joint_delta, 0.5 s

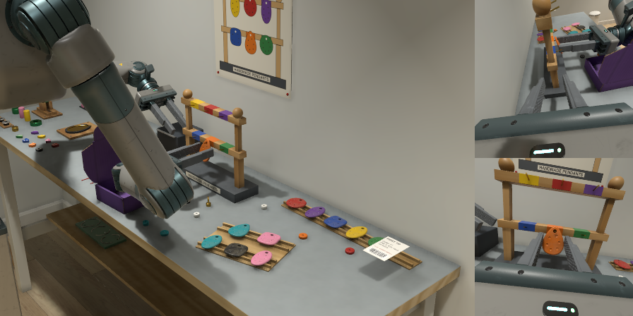R joints 25 13 -91 90 -69 -79 -77, 548 49 115, 99 11 2, 11 -99 0, 49. L joints 24 48 -39 84 -67 62 -84, 565 231 127, 10 -86 -50, -99 -12 0, 42. Torso joints 883. Base. Camera -295 -1435 826, 50 77 -40, 83 -55 -2

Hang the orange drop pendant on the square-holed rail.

R501499501498502502500515 B500500500
